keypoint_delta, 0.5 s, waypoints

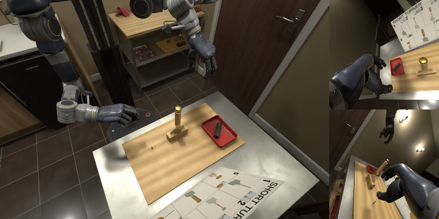R -159 545 386, 57 82 5, 81 -58 7, 44, tips 15 17 125, 24 76 126, 6 76 126, -10 40 66, -21 39 60. L 119 397 504, 0 100 -1, -74 1 67, 60, tips 15 -9 124, 24 -84 125, 6 -84 125, -10 -40 66, -21 -39 60. Base. Camera 1521, -3 78 62, 100 4 0

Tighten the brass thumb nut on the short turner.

R500500500496503499503498500t500500500i500500500r500500500l501500499 L511497514508501507492501492t500500500i500500500m500500500r500500500l500500499 B500500500
